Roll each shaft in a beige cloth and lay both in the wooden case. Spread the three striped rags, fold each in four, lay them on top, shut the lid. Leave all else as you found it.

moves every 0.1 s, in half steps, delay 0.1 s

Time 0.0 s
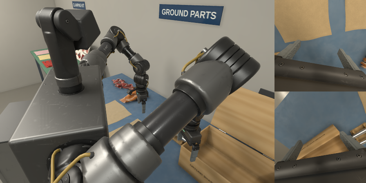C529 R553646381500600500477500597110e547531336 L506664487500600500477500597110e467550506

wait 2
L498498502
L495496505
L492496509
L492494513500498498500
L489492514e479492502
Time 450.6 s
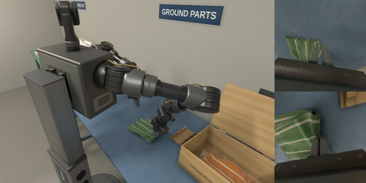C529 R530696453484597521558526423003e573593399 L502678509519595475576502565006e442583558

L548526472495504493500
L546524470495502495500
L546524468495502493500
L548526470497502493500
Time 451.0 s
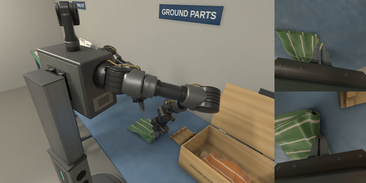C529 R530696453484597521558526423003e573593399 L511683503522593471577502563006e448589551

L546528470497504493494
L548526470495504495500
L541524475495504495500
L534522480497502495500
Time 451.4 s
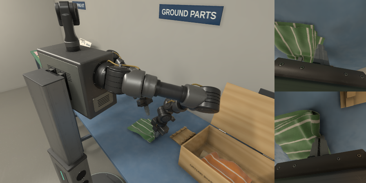C529 R530696453484597521558526423003e573593399 L521688497524591467579501561000e453595543

L521520485
L512520492
L505520497
L502518498
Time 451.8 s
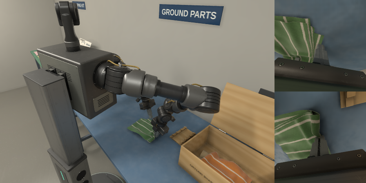C529 R530696453484597521558526423003e573593399 L525693495525591467580500561000e456599537

L500516500
L498514500
L498510500
L500510500
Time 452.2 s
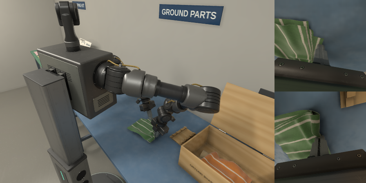C529 R530696453484597521558526423003e573593399 L525696494525591466580500561000e456601536

hold
L500504500
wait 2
L493504503
L489504504
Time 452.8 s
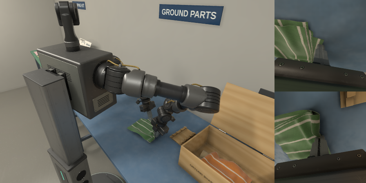C529 R529696453484597521558526423003e573593399 L525697494526591467580500561000e456602535

L486504508
L486504508
L484504507
L484504507e494494513
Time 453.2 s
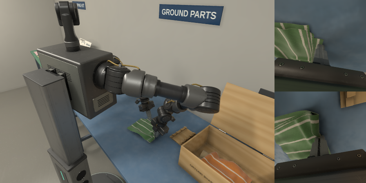C529 R529696453484597521558526423003e573593399 L523697495526591466580500561000e455602537

L484504507
L486504508
L487504506
L484504507
